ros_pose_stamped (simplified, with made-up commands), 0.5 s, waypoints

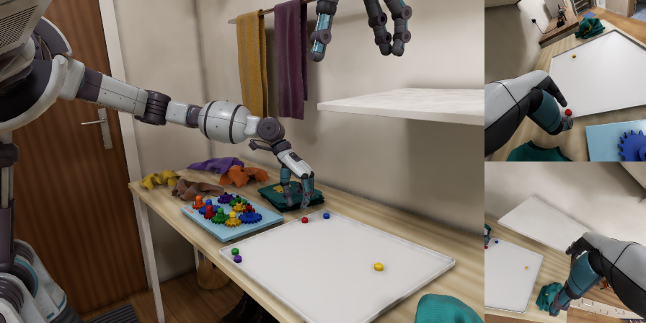R 566 -352 525, 0 0 -100, 100 0 0, 119, tips 21 -14 152, 30 130 154, 6 130 155. L 707 106 70, -8 -4 -100, -44 90 0, 16, tips 21 -33 153, 23 -83 155, 9 -55 91. Camera 165 -845 518, 35 90 -26, 92 -38 -8
right_pose: {position: {x: 0.5660, y: -0.3524, z: 0.5248}, orientation: {x: 0.707, y: 0.707, z: -0.001, w: 0.000}}
right_gripper: {position: 0.1190}
right_thumb: {thumb_x: 0.0213, thumb_y: -0.0136, thumb_z: 0.1519}
right_index: {index_x: 0.0299, index_y: 0.1296, index_z: 0.1536}
right_middle: {middle_x: 0.0057, middle_y: 0.1303, middle_z: 0.1545}
left_pose: {position: {x: 0.7073, y: 0.1059, z: 0.0704}, orientation: {x: 0.228, y: -0.973, z: 0.012, w: 0.045}}
left_gripper: {position: 0.0160}
left_thumb: {thumb_x: 0.0211, thumb_y: -0.0328, thumb_z: 0.1530}
left_index: {index_x: 0.0227, index_y: -0.0833, index_z: 0.1551}
left_middle: {middle_x: 0.0086, middle_y: -0.0550, middle_z: 0.0914}

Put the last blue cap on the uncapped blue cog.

right_pose: {position: {x: 0.5662, y: -0.3525, z: 0.5247}, orientation: {x: 0.707, y: 0.707, z: 0.000, w: 0.000}}
right_thumb: {thumb_x: 0.0212, thumb_y: -0.0135, thumb_z: 0.1519}
right_index: {index_x: 0.0300, index_y: 0.1295, index_z: 0.1536}
left_pose: {position: {x: 0.7961, y: 0.0809, z: 0.0504}, orientation: {x: 0.283, y: -0.958, z: 0.016, w: 0.036}}
left_gripper: {position: 0.0161}
left_thumb: {thumb_x: 0.0213, thumb_y: -0.0325, thumb_z: 0.1530}
left_index: {index_x: 0.0224, index_y: -0.0831, index_z: 0.1550}
left_middle: {middle_x: 0.0086, middle_y: -0.0545, middle_z: 0.0925}
